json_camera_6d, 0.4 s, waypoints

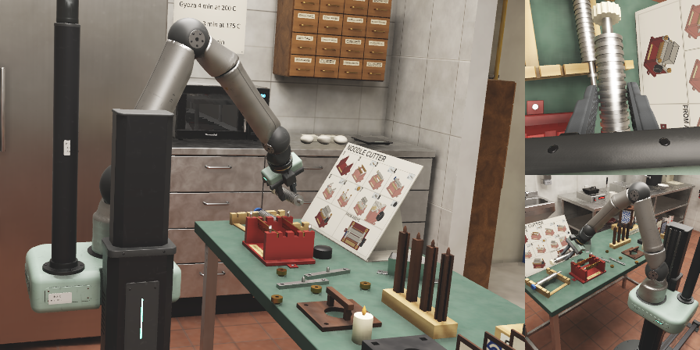R 72 51 2002, 16 65 74, 83 -50 25, 31. Camera 1407, 7 -98 -18
{"arm": {"position": [0.072, 0.051, 2.002], "rotation": [-0.533, -0.575, 0.621, 0.830, -0.497, 0.252], "gripper": 0.031}}

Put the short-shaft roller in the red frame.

{"arm": {"position": [0.060, 0.076, 1.892], "rotation": [-0.541, -0.559, 0.628, 0.798, -0.576, 0.175], "gripper": 0.000}}
